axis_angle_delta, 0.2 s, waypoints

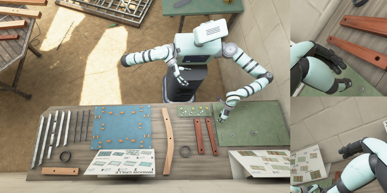R 376 -116 1271, 23 91 -35, 97 -25 -1, 81, tips 13 -10 103, 18 89 104, 3 90 105. L 550 162 948, 0 1 -100, -97 22 0, 17, tips 12 -25 105, 20 -54 105, 5 -54 105. Base. Camera 830 -328 2136, -36 -5 -93, -1 100 -5

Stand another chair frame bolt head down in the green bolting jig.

right position: 0.0 0.0 0.0; rotation: 0.88 -0.42 0.23 0.1
left position: -2.1 -5.2 -0.2; rotation: -0.59 0.68 -0.44 0.3; gripper: 1.7; thumb: 0.0 0.0 0.0; index: 0.0 0.0 0.0; middle: 0.0 0.0 0.0
